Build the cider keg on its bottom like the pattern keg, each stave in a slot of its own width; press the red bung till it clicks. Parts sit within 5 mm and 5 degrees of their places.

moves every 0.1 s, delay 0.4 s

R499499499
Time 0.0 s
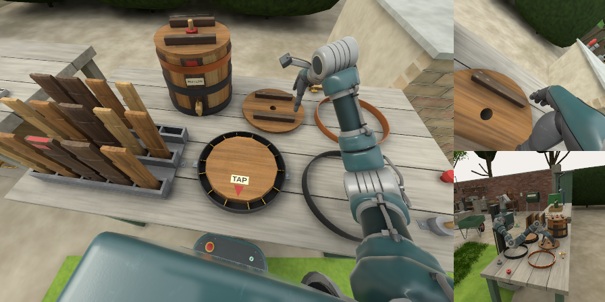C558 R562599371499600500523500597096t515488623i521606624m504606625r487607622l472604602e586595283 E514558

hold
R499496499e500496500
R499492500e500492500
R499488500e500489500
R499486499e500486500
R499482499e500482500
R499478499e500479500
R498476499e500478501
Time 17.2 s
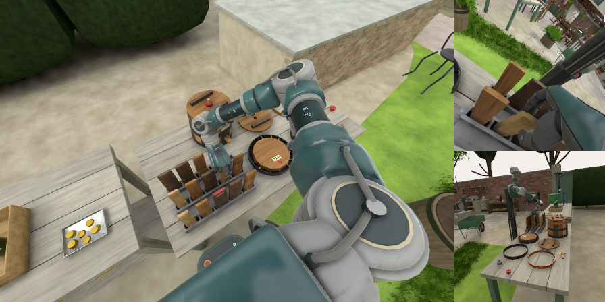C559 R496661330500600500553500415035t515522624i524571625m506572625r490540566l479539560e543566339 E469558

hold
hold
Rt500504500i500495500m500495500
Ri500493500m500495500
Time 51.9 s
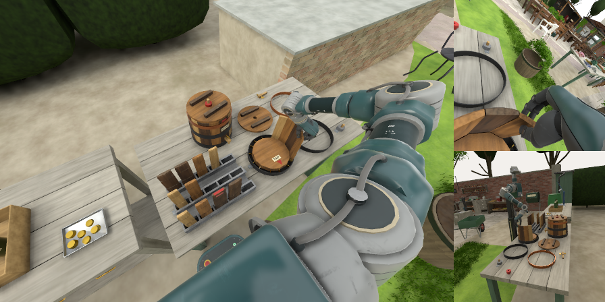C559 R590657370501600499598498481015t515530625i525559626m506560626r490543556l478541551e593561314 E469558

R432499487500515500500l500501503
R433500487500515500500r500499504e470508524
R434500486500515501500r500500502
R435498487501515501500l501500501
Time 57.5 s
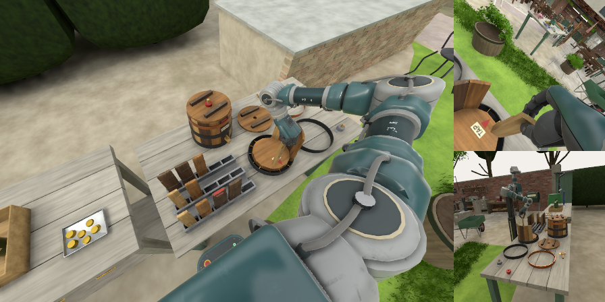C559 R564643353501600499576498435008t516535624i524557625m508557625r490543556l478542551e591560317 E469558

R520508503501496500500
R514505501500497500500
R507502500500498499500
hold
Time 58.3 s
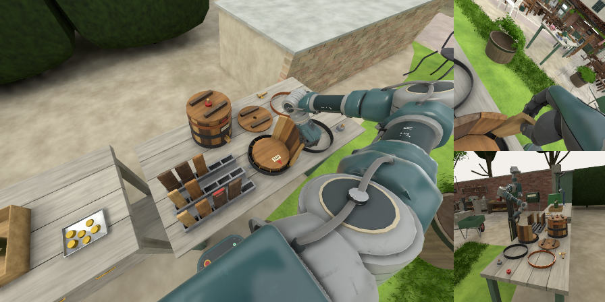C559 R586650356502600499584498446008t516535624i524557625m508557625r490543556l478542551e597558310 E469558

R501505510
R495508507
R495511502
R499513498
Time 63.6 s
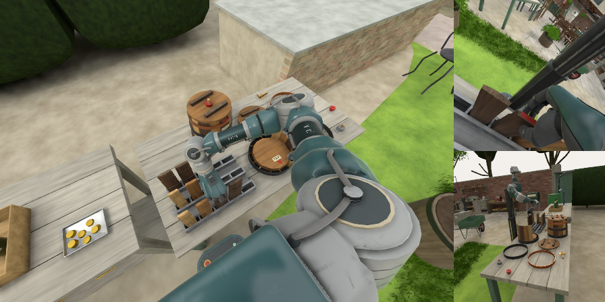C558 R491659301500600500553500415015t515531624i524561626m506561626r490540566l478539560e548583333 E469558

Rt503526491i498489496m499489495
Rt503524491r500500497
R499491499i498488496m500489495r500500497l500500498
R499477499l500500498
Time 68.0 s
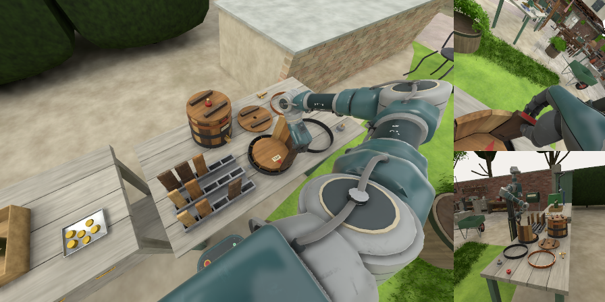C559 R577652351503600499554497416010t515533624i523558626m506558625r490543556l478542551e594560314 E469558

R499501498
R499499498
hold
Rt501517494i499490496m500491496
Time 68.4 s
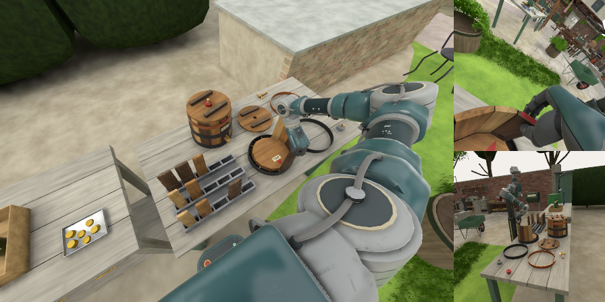C559 R577659350504600498554497416010t515533624i523558626m506558625r490543556l478542551e592563315 E469558

Rt500506499i500497499m500497499
R499498499t500499500i500501500m500501500
Rt500499500i499502500
R499497499t500499500i499502500m500502500
R500497499t500498500i500502500m500502500
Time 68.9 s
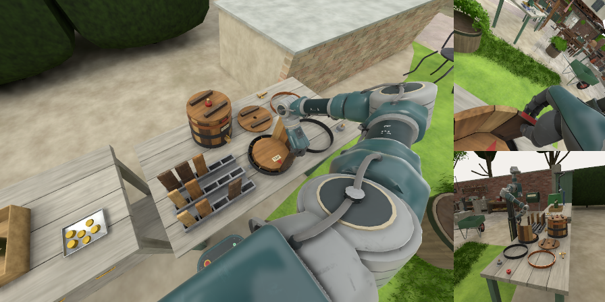C559 R577659350504600499554497416010t515533624i523558626m506558625r490543556l478542551e592563315 E469558

R500494498t500495500i500507500m500507500r500499501l500499501
R498481498t500492500i500510500m500510500r500499502
R491469498t500494500i500508500r500499505l500498505
R470473496r500499504l500499504
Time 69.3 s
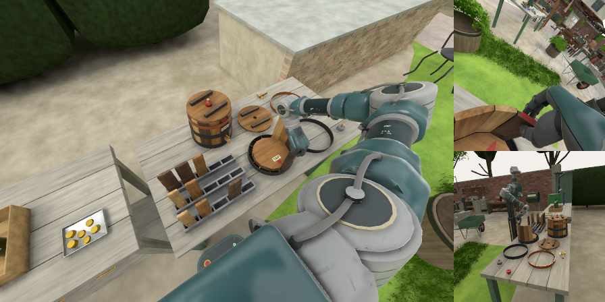C559 R577658350504600499554497416014t515531624i523560626m506560626r490543556l478542551e592563315 E469558

R448485494500500501500i501501500r500499506l501498504
R434495494500500501500r500499505l501499504
R431499494r500499505l501500504
R431501493t501500500r500500502l500500502
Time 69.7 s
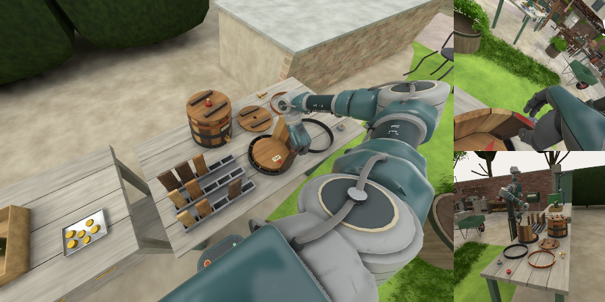C559 R576651350504600499554497416030t514524624i523569626m506569626r490542558l478540553e594560313 E469558

R432500493r500500501l500500501
R432500493501501501500r500500501e462511522
R433500493e458511521
R433500493500500502500e455512519
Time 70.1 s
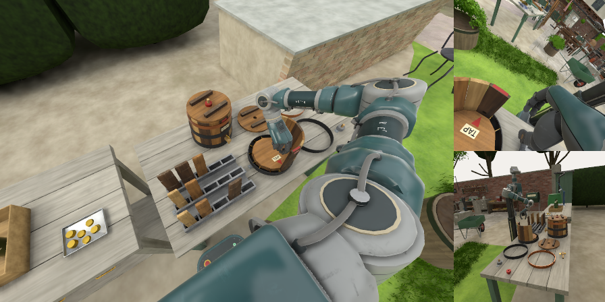C559 R552647348503600499554497416032t514523624i524570626m506570626r490540565l479539558e586563320 E469558

R432500493500500502500e452512517
R432499493e448510515
R432499493
R433500493
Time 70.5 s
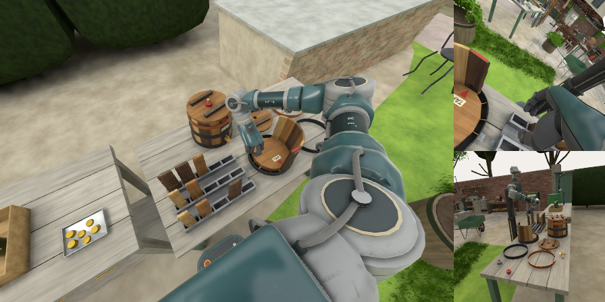C559 R527648346503600500554498416032t515523624i524570626m506570626r490540566l479539559e570569330 E469558

R433501493
R437506493501501501500
R446514494
R467525495501500501500
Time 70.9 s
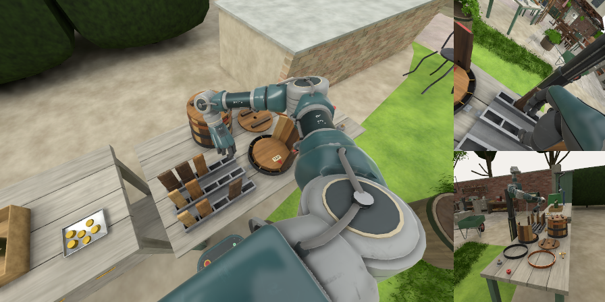C559 R499648344501600499554499416032t515523624i524570626m506570626r490540566l479539559e549573336 E469558

R488530497
R500521499
hold
R500500499
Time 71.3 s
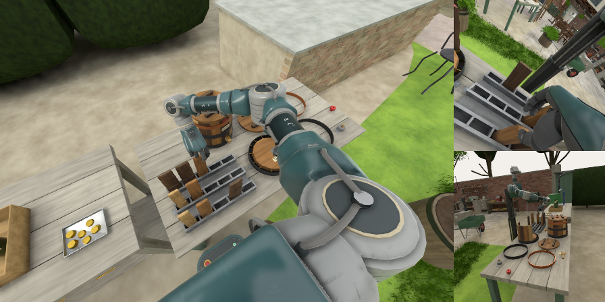C559 R472650341501600499553499415032t515523624i524570626m506570626r490540566l479539559e525578336 E469558

hold
hold
Rt500503500i500496500m500496500
Rt500505500i500494500m500494500
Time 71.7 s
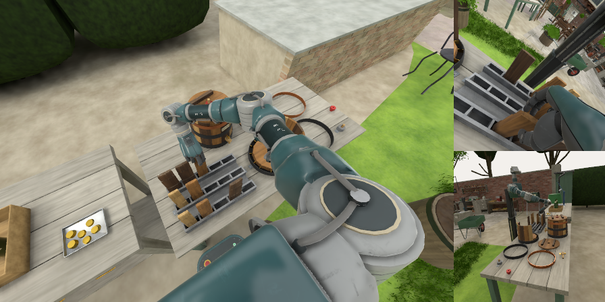C559 R467659341500600500553500415032t515523624i524570626m506570626r490540566l479539559e520582333 E469558

Rt500505500i500493500m500494500
Rt500505500i500493500m500494500
Rt500504500i500493500m500494500
Rt500504500i500493499m500494499
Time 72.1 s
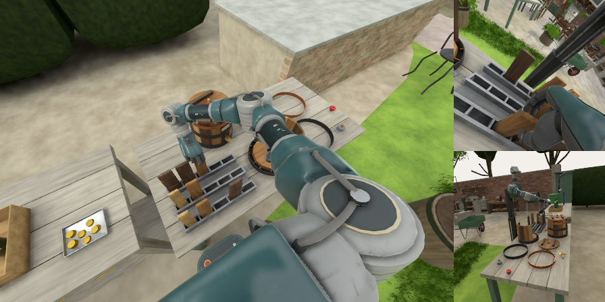C559 R467659341500600500553500415031t515524624i524569626m506570626r490540566l479539559e520582333 E469558

Rt500504500i500493499m500494499
Rt500502500m500494500
Ri499499500m501500500
Rt501511497i498496499m500497498r500500499l500500499
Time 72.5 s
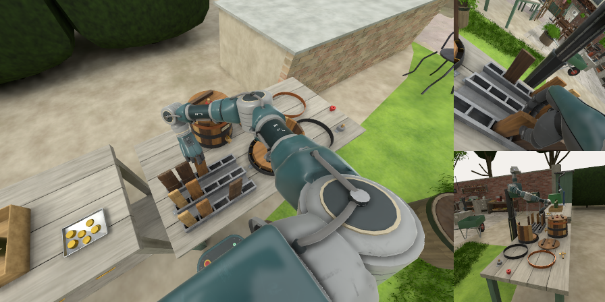C559 R467659341500600500553500415016t515530624i524561626m506562626r490540566l479539559e520582333 E469558

Rt502521493i498492497m500494496r500500497l501501498
Rt503526490i498488495m499489494l501501497
R500497498t503524491r500500497
R499484498t503524491i497487495m499488495r500500497l500500498
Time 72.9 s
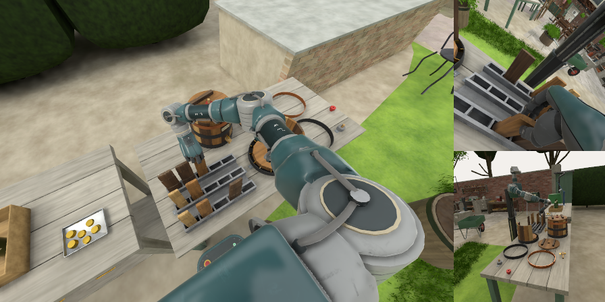C559 R467659341500600500553500415011t515530625i525556626m506557626r490540566l479539559e520582333 E469558

R499469499r500500497l500500498
R500462499r500500497l500500498
R504465498
R517474498500503500500m499489494r500500497l500501498
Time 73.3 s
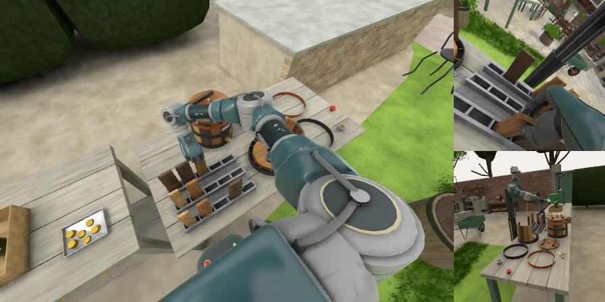C559 R467659341500600500553500415009t515533624i524556626m506557625r490540563l479540557e520582333 E469558

R533483499499506500500
R551492499499508500500
R561498499500509500500r499501498l500501498
R565500498500510500500
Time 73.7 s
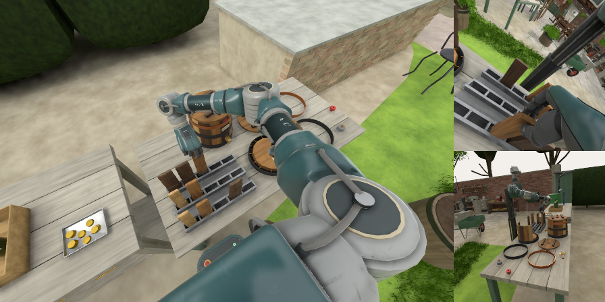C559 R467646341500600500553500415009t515533624i524556626m506557626r490540560l479540554e524576336 E469558

R565499499499511500500
R564499499499511499500r500502499
R564499499499510499500
R564499500500510499500
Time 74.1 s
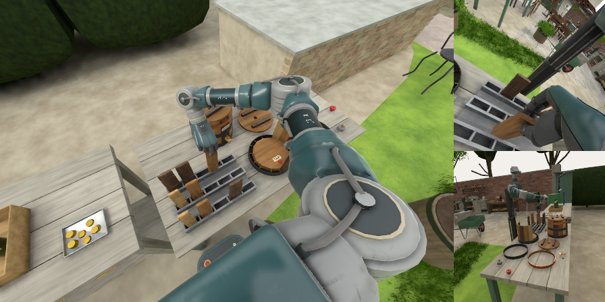C559 R486642341500600500544500410009t515533624i524556626m506557625r490540558l479541552e545573337 E469558

R565499500500510500500
R564500500499510500500
R562502500499509499500
R555507501500508499500
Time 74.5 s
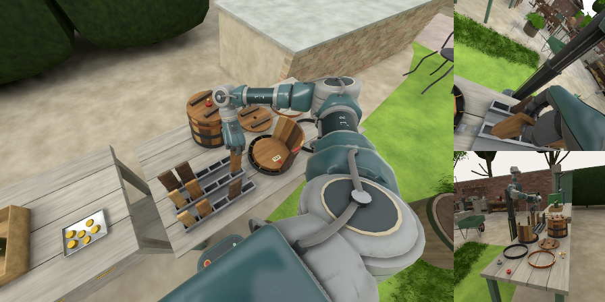C559 R513642341500600499530499405009t515533624i524556626m506557625r490542556l478541551e570569330 E469558

R548512501500506499500
R539513501500504500500
R532512501500503500500
R523509500500502500500
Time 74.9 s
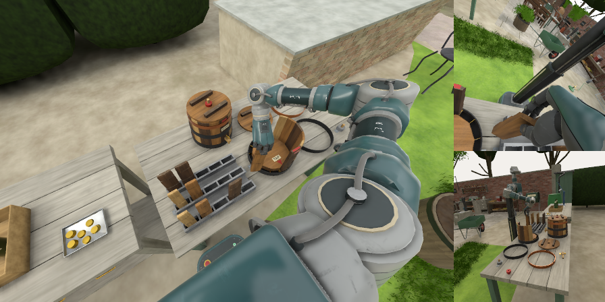C559 R536642342500600498517499402009t515533624i524556626m506557625r490543556l478541551e588564319 E469558

R516506499
R508502499
hold
hold
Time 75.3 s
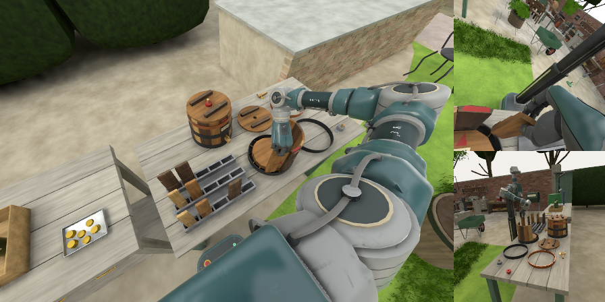C559 R557648344500600498509498400009t515533624i524556626m506557625r490543556l478541551e594561313 E469558

hold
R505501499501501499500
R511503500501502498500
R511506503t502524491
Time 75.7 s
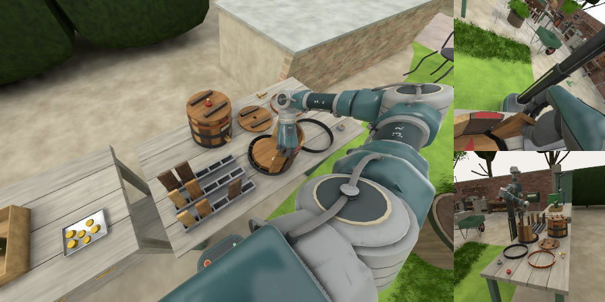C559 R561650344500600498508498400009t515533624i524556626m506557625r490543556l478541551e595561312 E469558

R505509507
R501512504
R499513499
R499513495e495503505
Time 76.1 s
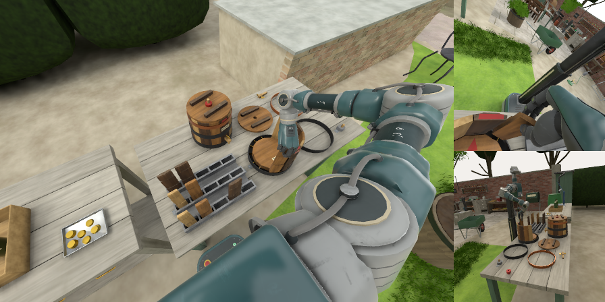C559 R564651344501600499507499400009t515533624i524556626m505557625r490543556l478541551e596561312 E469558

R499512496
R499507498
hold
hold
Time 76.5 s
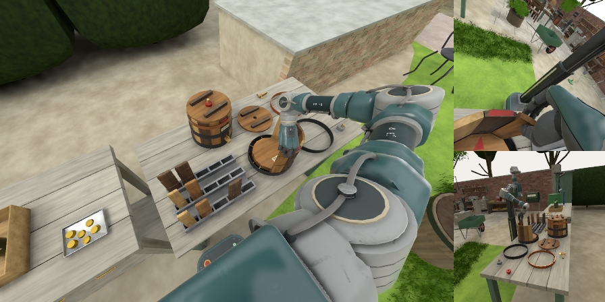C559 R565656346501600499506499400009t515533624i524556626m505557625r490543556l478541551e593563314 E469558

Rt501519494i498490496m500492496
Rt500506498i499497499m500497499
R500498498t500499500i500501500m500501500
Rt500499500i500501500
R499497499t500499500i500502500m500502500
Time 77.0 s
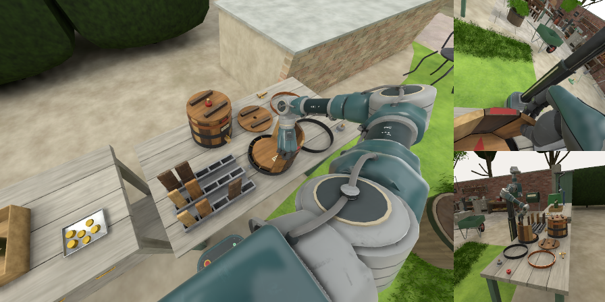C558 R565659346501600499506499400009t515533624i524556626m505557625r490543556l478541551e592564315 E469558

R499494499t500498500i500502500m500502500
R498481497t500495500i500507500m500506500r500499501l500499501
R493469494500499500500t500491500i500512500m500510500r500497503l501498503
R476472483500494500500t500494500m500509500r500498506l501498505
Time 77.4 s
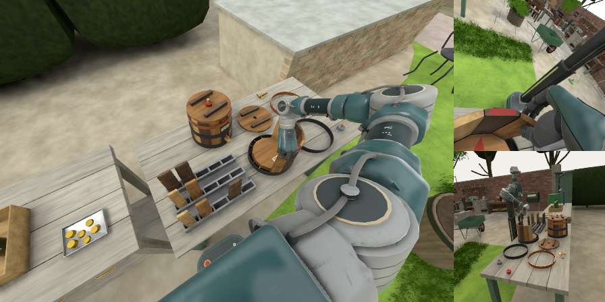C559 R565659345501600499506499400012t515531625i524558626m506558626r490543556l478541551e592564315 E469558

R458485472500489500500t500498500i500506500l500499503
R446495466500487501500r500500503l500500502
R442499464500486501500r500500502l500500502
R442500464500486501500r500500502
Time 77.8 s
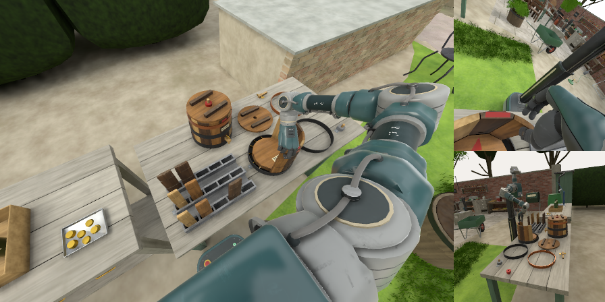C559 R564654345501600499506499400020t515528625i524562626m506562625r490542556l478541552e595561313 E469558

R443500465500486501500m501500500r500500502e473514521
R443500465500486501500r500500502l500500502e466514524
R443501466500486500500r500500502
R446507469500487500500r500500502
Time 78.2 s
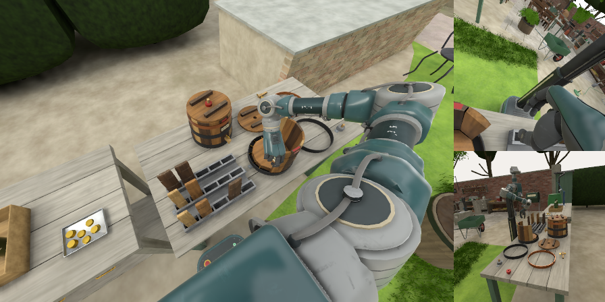C558 R544648332501600500524499403031t515524625i524570626m506570626r490540562l478539556e592563316 E469558

R453515473500489501500l501500501
R471525483500493501500
R490529492
R500520498
